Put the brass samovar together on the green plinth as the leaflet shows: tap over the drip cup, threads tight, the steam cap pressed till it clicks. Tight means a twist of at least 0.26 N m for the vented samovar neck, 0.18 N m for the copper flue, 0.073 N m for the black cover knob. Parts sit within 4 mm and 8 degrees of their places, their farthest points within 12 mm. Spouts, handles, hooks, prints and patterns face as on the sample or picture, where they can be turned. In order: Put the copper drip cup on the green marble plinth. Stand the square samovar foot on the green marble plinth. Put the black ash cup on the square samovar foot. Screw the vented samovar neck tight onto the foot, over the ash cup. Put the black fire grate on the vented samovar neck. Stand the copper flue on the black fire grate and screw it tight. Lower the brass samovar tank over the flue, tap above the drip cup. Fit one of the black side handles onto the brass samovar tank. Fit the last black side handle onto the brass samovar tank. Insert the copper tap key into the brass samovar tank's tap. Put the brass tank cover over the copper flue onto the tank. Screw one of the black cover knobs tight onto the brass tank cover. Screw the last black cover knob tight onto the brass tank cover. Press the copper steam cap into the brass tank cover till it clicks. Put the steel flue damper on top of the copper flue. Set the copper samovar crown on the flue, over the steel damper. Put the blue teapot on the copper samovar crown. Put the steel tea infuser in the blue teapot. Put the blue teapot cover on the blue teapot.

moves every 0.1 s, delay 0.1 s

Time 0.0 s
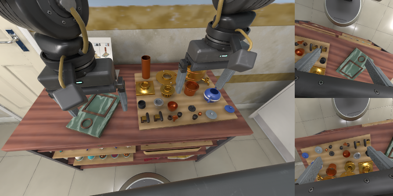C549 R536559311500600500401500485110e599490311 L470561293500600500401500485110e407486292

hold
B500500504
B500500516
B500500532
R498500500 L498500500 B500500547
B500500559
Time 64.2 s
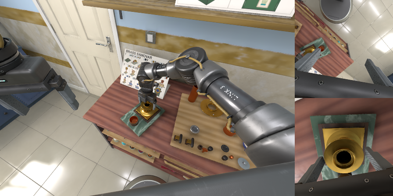C549 R498662372500600500587500451100e539559338 L439561293500600500401500485110e379486269

hold
R501499500500500500478
hold
hold
R500500500
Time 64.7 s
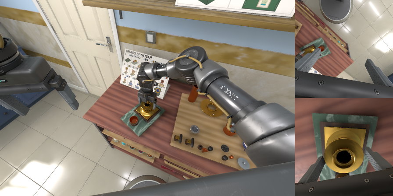C549 R498662372500600500590500456098e539559338 L439561293500600500401500485110e379486269

hold
hold
R500500500500511500500
R500500500500522500500
R500500500500529500500
R500500500500529500500
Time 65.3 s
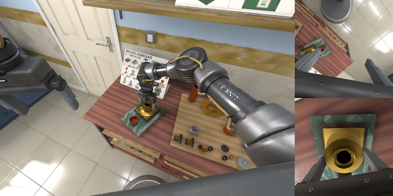C549 R498662372500600500583500445089e540560338 L439561293500600500401500485110e379486269

R500500500500490500500
R500500500500480500500
hold
hold
hold
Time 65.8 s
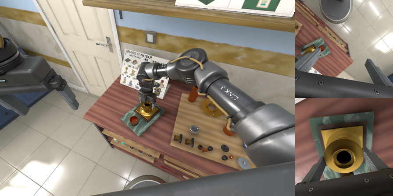C549 R498662372500600500582500443089e540561339 L439561293500600500401500485110e379486270

R500500500500503500500
R500500500500506500500
R500500500500509500500
R500500500500509500500
R500500500500509500500
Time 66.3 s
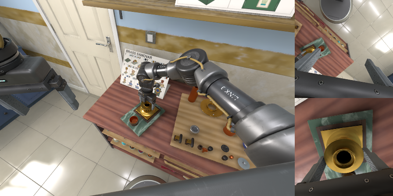C549 R498662372500600500578500438089e540561338 L439561293500600500401500485110e379486269

R500500500500509500500
R500500500500509500500
R500500500500509500500
R500500500500507500500
R500500500500506500500
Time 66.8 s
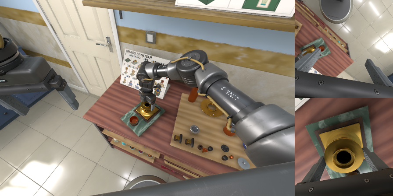C549 R498662372500600500569500428089e540562338 L439561293500600500401500485110e379486269

hold
R500500500500504500500
R500500500500505500500
R500500500500500500500
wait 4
R500500500500500500513
hold
R500499500
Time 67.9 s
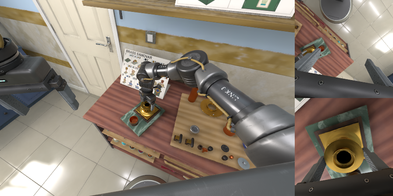C549 R498662372500600500568500427089e541562338 L439561293500600500401500485110e379486270

hold
hold
R500491500
R501479500
R509470497500499500500
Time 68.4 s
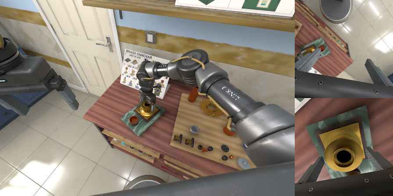C549 R498660372500600500568500427102e541562339 L439561293500600500401500485110e379486269

R522470491500499500460
R538478485500498500460
R550488479500498500460
R556498475499498500460
R556503475499498500460e559493499
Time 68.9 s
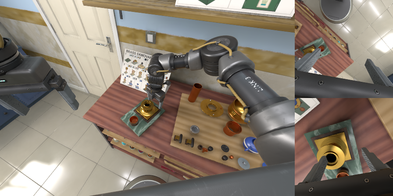C549 R513650366500600501570500428077e558552342 L439561293500600500401500485110e379487269

R555506474499498500460
R555506472500498500472
R554506471
R555507471500498500500
R554508471
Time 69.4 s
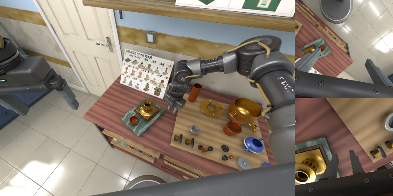C549 R540652353500600501572501430028e587550339 L439561293500600500401500485110e380486269

R554508470499498500500e551500480
R553507469499498500500
R553506468
R552506467500498499500
R551505467e550511463
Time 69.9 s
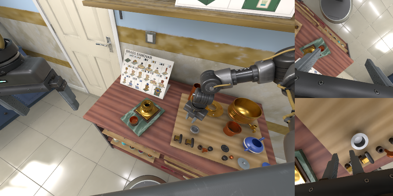C549 R565656339500600500574500433028e612551329 L439561293500600500401500485110e379487270

R551506466500498500500
R552506466499498500500
R550508466e546510450
R550508465500498500500
R550511465500498500500
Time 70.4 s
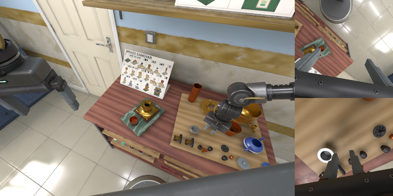C549 R589659324500600500576500435028e636555309 L439561293500600500401500485110e379486270

R549514466500498500500
R545518470500498499500
R539520474
R528517483500499500500
R518512490500499500500
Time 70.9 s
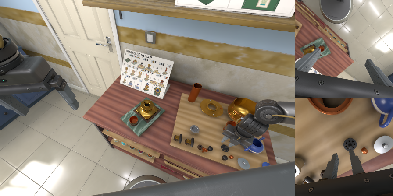C549 R611667310500600500578500437028e651558285 L439561293500600500401500485110e379486270

R509507495
hold
hold
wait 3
R499500501
hold
